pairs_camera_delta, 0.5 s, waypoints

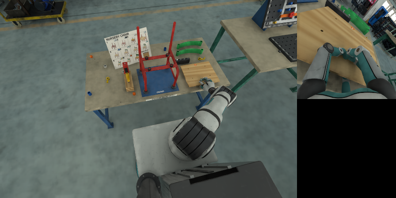R 518 -185 1214, -20 -69 70, 95 5 32, 13, tips 0 -17 142, 2 -5 134, 7 5 139, -13 13 144, -19 -2 143. Base. Head -12 62. Camera 1033, 0 -47 -88

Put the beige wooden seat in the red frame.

position x=+1 y=-7 z=-13 rotation rx=+9.3 ry=-1.1 rz=+1.1 grip=-13 thumb thumb_x=+0 thumb_y=+15 thumb_z=-10 index index_x=-6 index_y=+6 index_z=-5 middle middle_x=-12 middle_y=-12 middle_z=-12 ring ring_x=+19 ring_y=-20 ring_z=-20 little little_x=+28 little_y=+4 little_z=-20 | base forward=+0 left=+0 turn_left=+0.0 | head pan=+0.1 tilt=+0.0
